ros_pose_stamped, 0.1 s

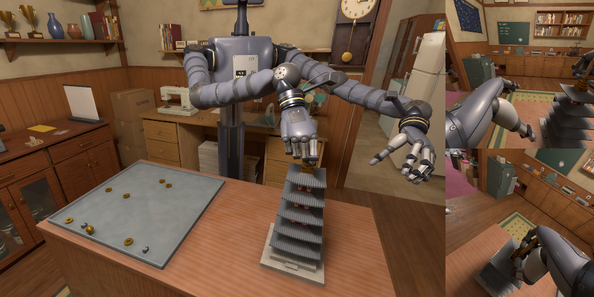R 742 -59 316, 9 23 -97, 93 -38 0, 12, tips 17 27 106, 18 64 108, 6 44 68, -10 42 60, -21 40 54. L 787 145 293, 3 -70 -71, -93 24 -28, 96, tips 15 12 123, 21 -106 124, 4 -106 125, -13 -107 122, -28 -104 102. Base. Camera 1151 -387 580, -88 23 -42, 26 97 -1
right_pose: {position: {x: 0.7420, y: -0.0595, z: 0.3160}, orientation: {x: -0.824, y: -0.553, z: -0.102, w: 0.070}}
right_gripper: {position: 0.0119}
right_thumb: {thumb_x: 0.0169, thumb_y: 0.0274, thumb_z: 0.1060}
right_index: {index_x: 0.0176, index_y: 0.0644, index_z: 0.1076}
right_middle: {middle_x: 0.0062, middle_y: 0.0442, middle_z: 0.0676}
right_ring: {ring_x: -0.0097, ring_y: 0.0419, ring_z: 0.0599}
right_little: {little_x: -0.0215, little_y: 0.0403, little_z: 0.0544}
left_pose: {position: {x: 0.7866, y: 0.1449, z: 0.2933}, orientation: {x: 0.526, y: -0.761, z: 0.321, w: 0.202}}
left_gripper: {position: 0.0960}
left_thumb: {thumb_x: 0.0151, thumb_y: 0.0120, thumb_z: 0.1231}
left_index: {index_x: 0.0211, index_y: -0.1057, index_z: 0.1242}
left_middle: {middle_x: 0.0040, middle_y: -0.1062, middle_z: 0.1253}
left_ring: {ring_x: -0.0125, ring_y: -0.1069, ring_z: 0.1215}
left_little: {little_x: -0.0281, little_y: -0.1044, little_z: 0.1022}
base: {forward: 0.0000, left: 0.0000, turn_left: 0.000}

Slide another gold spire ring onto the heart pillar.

right_pose: {position: {x: 0.7419, y: -0.0595, z: 0.3158}, orientation: {x: -0.824, y: -0.553, z: -0.102, w: 0.070}}
right_gripper: {position: 0.0096}
right_thumb: {thumb_x: 0.0166, thumb_y: 0.0291, thumb_z: 0.1051}
right_index: {index_x: 0.0177, index_y: 0.0624, index_z: 0.1071}
right_middle: {middle_x: 0.0062, middle_y: 0.0442, middle_z: 0.0677}
right_ring: {ring_x: -0.0098, ring_y: 0.0419, ring_z: 0.0599}
right_little: {little_x: -0.0212, little_y: 0.0403, little_z: 0.0544}
left_pose: {position: {x: 0.7868, y: 0.1449, z: 0.2931}, orientation: {x: 0.527, y: -0.761, z: 0.321, w: 0.202}}
